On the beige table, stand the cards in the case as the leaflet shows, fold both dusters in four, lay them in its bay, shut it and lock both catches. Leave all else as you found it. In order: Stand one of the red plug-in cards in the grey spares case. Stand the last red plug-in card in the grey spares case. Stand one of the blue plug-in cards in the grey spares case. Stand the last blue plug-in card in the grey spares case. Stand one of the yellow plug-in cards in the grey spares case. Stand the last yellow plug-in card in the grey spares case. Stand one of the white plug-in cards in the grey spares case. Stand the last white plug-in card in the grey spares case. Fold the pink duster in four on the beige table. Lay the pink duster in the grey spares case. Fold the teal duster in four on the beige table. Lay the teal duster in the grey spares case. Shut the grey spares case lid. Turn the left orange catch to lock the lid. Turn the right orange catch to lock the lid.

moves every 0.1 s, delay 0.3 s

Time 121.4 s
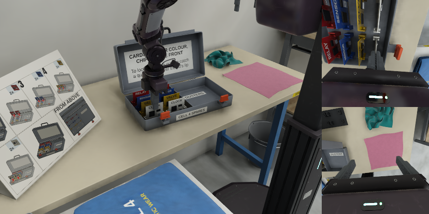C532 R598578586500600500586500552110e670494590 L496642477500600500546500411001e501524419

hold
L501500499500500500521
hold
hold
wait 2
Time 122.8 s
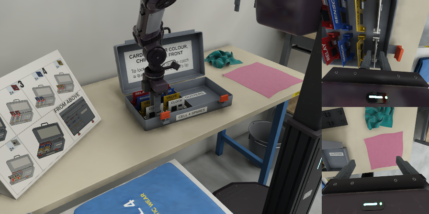C532 R598578586500600500586500552110e670494590 L496642477500600500546500411022e502524419

L502476507
L501475516
L501475524
L501476528
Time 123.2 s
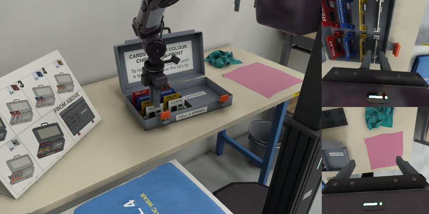C532 R598578586500600500586500552110e670494590 L497634478500600501546500411022e504523416

L501481524
L501487517
L502492508
hold
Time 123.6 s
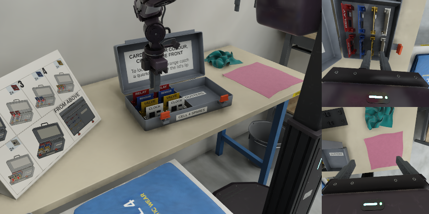C532 R598578586500600500586500552110e670494590 L496624488500600501546501411022e500524422

hold
hold
hold
B497494500
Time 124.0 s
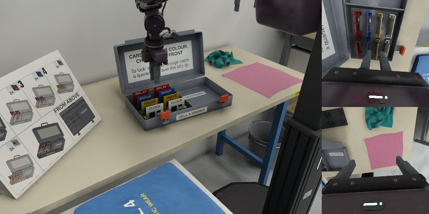C532 R598578586500600500586500552110e670494590 L496621492500600500546500411022e499524423

B491484500
B485473500
B480463500
B476455500
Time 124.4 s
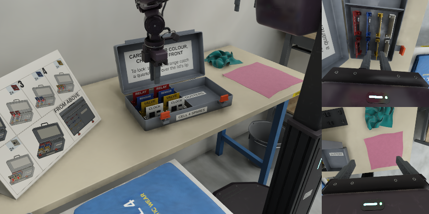C532 R599579586501600500586500552110e674494590 L497622492501600500546500411022e502524423

B472450500
B471447500
B471446500
B471447500
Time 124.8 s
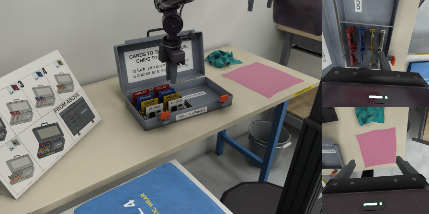C532 R620578587500600500586500552110e696494591 L518621492500600501546501411022e524524424

B473451500
B477457500
B481465500
B486474500
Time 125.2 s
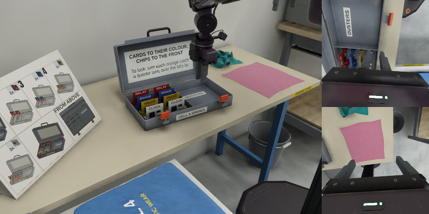C532 R647578588500600500586500552110e722494593 L545621494500600500546500411022e550524425

B492485500
hold
hold
hold
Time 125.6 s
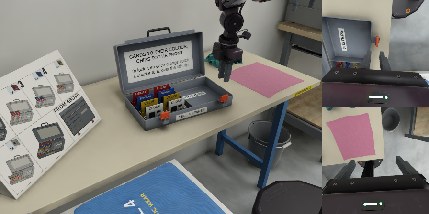C532 R664578589499600499586501552110e735494593 L563621495499600500546501411022e564524427

hold
hold
hold
hold
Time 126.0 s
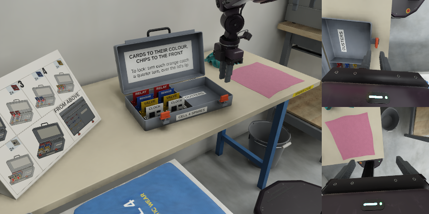C532 R662579589500600499586500552110e735494593 L561622495500600500546500411022e564524426

hold
hold
R497505502500500500497e495497500 L504500506500496500500
R496511504500500500490e491495499 L509500514500492500503
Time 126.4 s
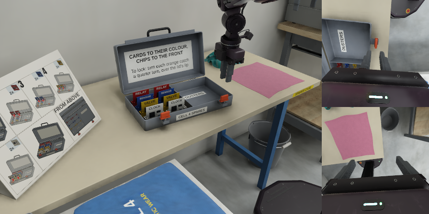C532 R664578589500600500586500552110e736494593 L562621495500600500546501411022e564524426

R493518507500499500500e486500502 L513501524500489500500
R491524510500499500483e483507505 L516501530500485500504
R489526511 L517502533500483500500
R488525510500499501486 L517502533500483500500
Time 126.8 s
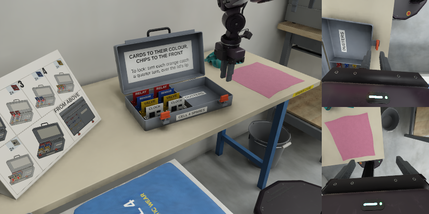C532 R662582590500600500585500552110e732493594 L564622499500600500553500415022e561524433

R488525509 L517501531500484500500
R489525509501499500493 L518501530500484500503
R489524509501499500500 L517501531500483500500
R489525510500499501493 L516502532500483500500
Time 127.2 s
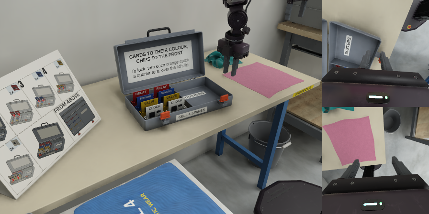C532 R656594596500600499585500553087e724498596 L571623514500600500572500431026e555525449

R489525510500499501500e480511501 L517502532500483500500
R489525510500499500493e479513501 L517502532501483500504e501503540
R488524510501499500500e481522502 L516502532501483500500
R488525509501499501493e484525502 L515503531500483500500
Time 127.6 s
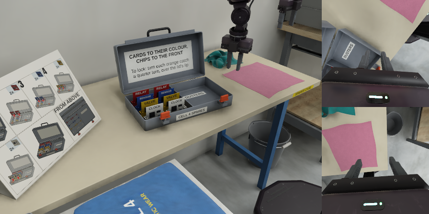C532 R650605600500600499584500554073e716504597 L578624528500600500588500452029e553527467

R489525509500499501500 L513505530500484500500
R489525510500499500493 L510507530500484500500
R488524510 L507509527500483500500
R488524510501499500494 L504511525501483500500
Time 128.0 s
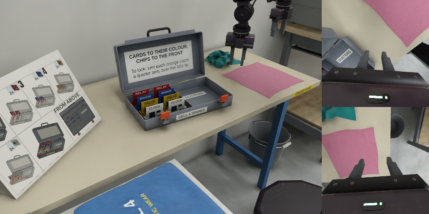C532 R644617605500600500583500556059e709513598 L584626542500600500597500476033e555529483

R488524509 L502512524501484500500
R488525509500499501493 L500513523500484500500
R488525509 L499514523500483500500
R489524509500499500495 L499515524500483500500
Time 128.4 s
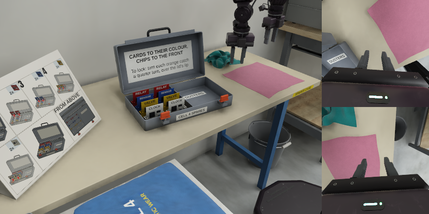C532 R638628610501600500582500557046e700521596 L586630555500600500600500502033e559534494

R491522507501499500500e481525489 L499515524501484500500
R494520505 L499515524501484501500
R497517503 L499514523500483501500
R499514501 L500514523500484500500
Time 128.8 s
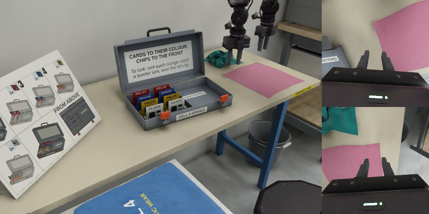C532 R633639614501600499581500558034e692531592 L586637566501600499596500527033e564539503

R500513499 L500516520501485500500
R501513500 L500517516501488500500
R501513499 L500518509500493500500
R501512499 L500517504
